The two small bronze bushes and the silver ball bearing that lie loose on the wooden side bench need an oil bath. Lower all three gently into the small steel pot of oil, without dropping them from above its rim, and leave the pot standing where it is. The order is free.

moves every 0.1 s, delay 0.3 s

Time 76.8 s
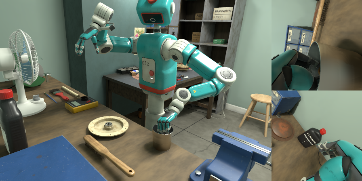C519 R456524429500600500427500432064t510492581i514569582m503570583r492570580l481569568e461520484 L528593397501592460584521550005t511479582i510458583m504471543r493472538l486473535e591550438

Lt501497499i501503499
Lt501501500i500499500
Lt501503500i499497500
Lt501503500i500497500
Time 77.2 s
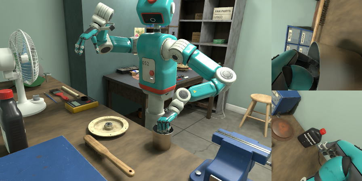C519 R456524429500600500427500432064t510492581i514569582m503570583r492570580l481569568e461520484 L528593397501592460584521550005t510480582i510458583m504471543r493472538l486473535e591550438

hold
Lt500501500i500499500m500500501r500500501l500500501
Lt499500500m500500504r500501504
Lm500500505l500501503
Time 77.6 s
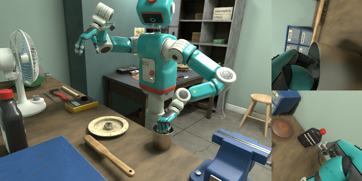C519 R456524429500600500427500432064t510492581i514569582m503570583r492570580l481569568e461520484 L528593397501592460584521550010t511483582i510455583m504471543r493472538l486473535e591550438

Li500501500m500501503r500500502
Lm500500502r500500501l500501503
Lr500500501l500500501
Lm500500501l501500501
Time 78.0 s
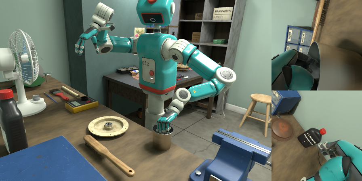C519 R456524429500600500427500432064t510492581i514569582m503570583r492570580l481569568e461520484 L528593397501592460584521550010t510483582i510455583m504471547r493473541l486474537e591550438

L501497502m500500501
L501490503
L500480504
L500471506
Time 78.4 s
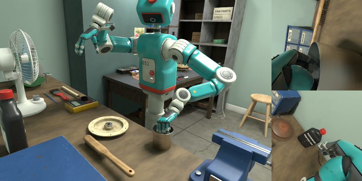C519 R456524429500600500427500432064t510492581i514569582m503570583r492570580l481569568e461520484 L528593397501592460584521550010t510483582i510455583m504472548r493472542l486474539e591550438

L500468507
L500479505
L500491503
hold
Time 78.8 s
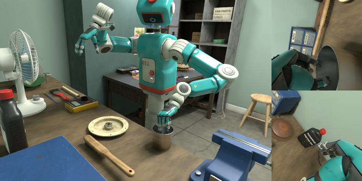C519 R456524429500600500427500432064t510492581i514569582m503570583r492570580l481569568e461520484 L528584398501592460584521550010t510483582i510455583m504472549r493472543l486474539e593544436

hold
hold
hold
L502490500503501503500t500511500i500489500
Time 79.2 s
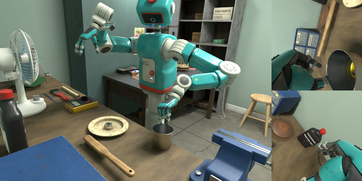C519 R456524429500600500427500432064t510492581i514569582m503570583r492570580l481569568e461520484 L527580399501592461584521550010t510483582i510455583m504471549r493472543l486474539e594543436

L503481498506501505500t500519500i500481500
L504477495509502506500
L506476493511503508500i500491499e503494502
L508477491512503509500e502499503
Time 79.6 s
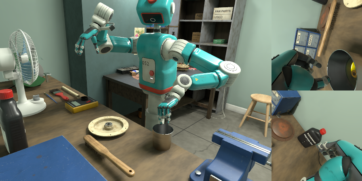C519 R456524429500600500427500432064t510492581i514569582m503570583r492570580l481569568e461520484 L528578398498593463584522550018t510488583i510450583m504471549r493472543l486474539e595542437

L509478489512503509500
L509481489510503508500
L507485491507502506500
L504491496
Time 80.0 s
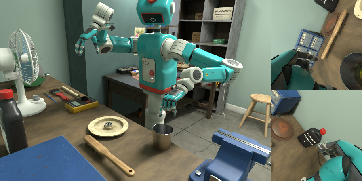C519 R457524429500600500427500432064t510492581i514569582m503570583r492570580l481569568e461520484 L531567394484597481583523550038t510502582i510437583m504471549r493472543l486474539e596540438

hold
hold
hold
hold
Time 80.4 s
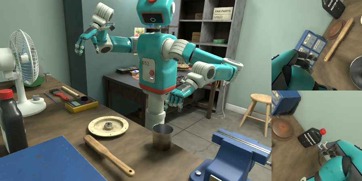C519 R456524429500600500427500432064t510492581i514569582m503570583r492570580l481569568e461520484 L533563391479597487583525550038t510502582i510436583m504471549r493472543l486474539e596539438

hold
hold
hold
hold
